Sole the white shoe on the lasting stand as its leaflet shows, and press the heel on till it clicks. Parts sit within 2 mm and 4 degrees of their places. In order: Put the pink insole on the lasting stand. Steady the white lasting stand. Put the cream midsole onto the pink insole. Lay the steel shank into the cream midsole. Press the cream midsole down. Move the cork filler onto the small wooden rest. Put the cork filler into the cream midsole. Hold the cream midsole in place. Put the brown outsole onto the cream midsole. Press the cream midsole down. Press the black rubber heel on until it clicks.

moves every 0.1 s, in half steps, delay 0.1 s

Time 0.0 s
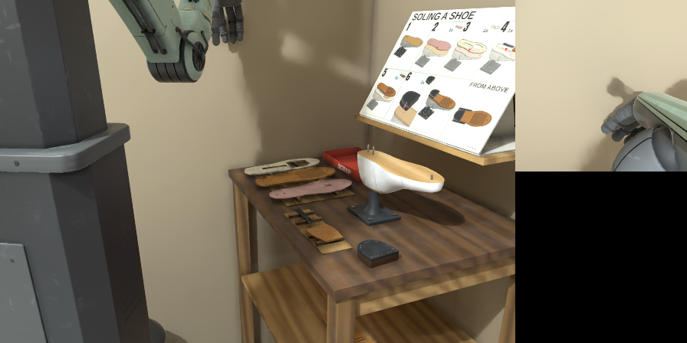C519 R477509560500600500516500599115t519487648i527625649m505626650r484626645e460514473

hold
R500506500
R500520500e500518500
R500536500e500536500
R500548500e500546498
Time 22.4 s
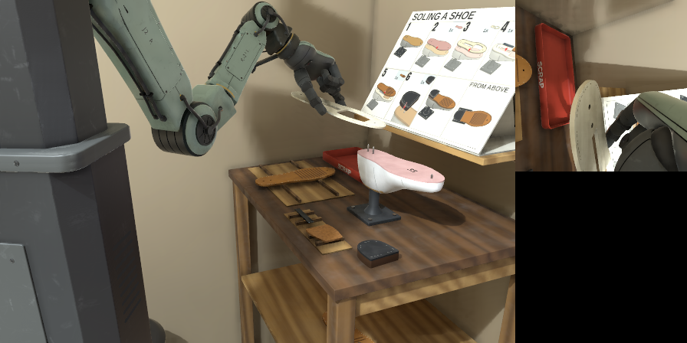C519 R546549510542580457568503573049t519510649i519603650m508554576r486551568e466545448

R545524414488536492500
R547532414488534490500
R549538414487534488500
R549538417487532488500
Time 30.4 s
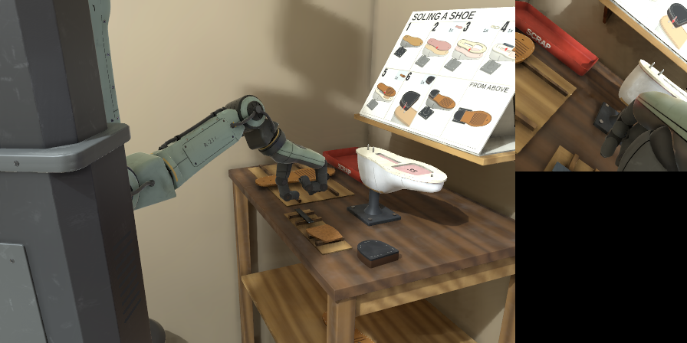C519 R526598484509599503594490532011t522535629i524577630m508552589r486548580e438558403

R502520500
R500534498500498498500
R500542498
R500538500
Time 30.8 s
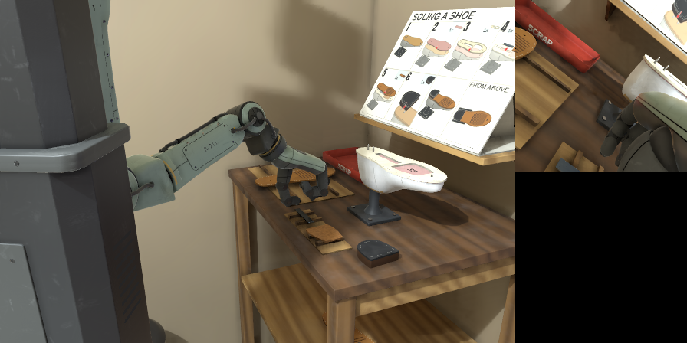C519 R526603484510599503594490533011t522535629i524578631m508552590r486548580e438558403

R500530500
R500524500
R500516500
R500508500
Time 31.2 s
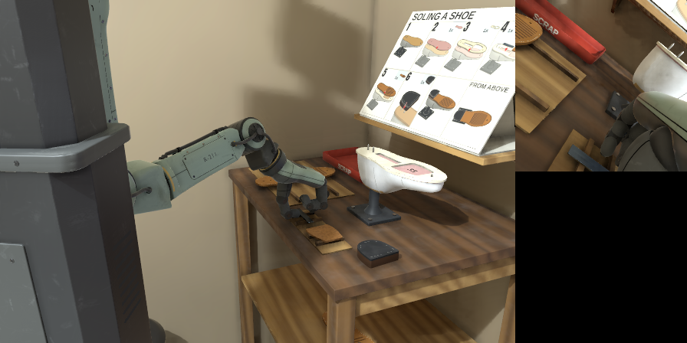C519 R526610484510599503594489533011t522535629i524578631m508552590r486548580e438558402

hold
hold
hold
Rt500504500i500497500
Rt500505500i500495500
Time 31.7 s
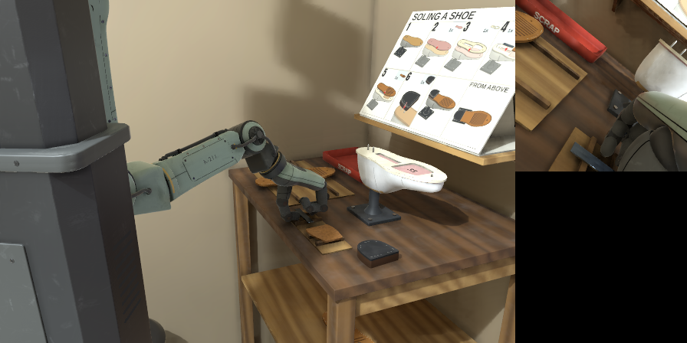C519 R526611484510599503594489533011t522535629i524578631m508552590r486548580e438558402

Ri500495500
Ri501495500
Rt500501500i501495500
Rt500501500i501495500
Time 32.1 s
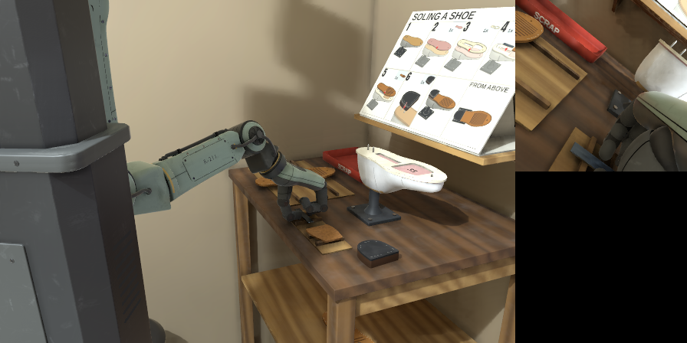C519 R526611484510599503594489533003t522540629i524571631m508552590r486548580e438558402

Rt500503500i500495500
Rt500499500i500499500
Rt500502498i500498498m500500499r500500499
Rt500503498i500497498m500500496r500500496
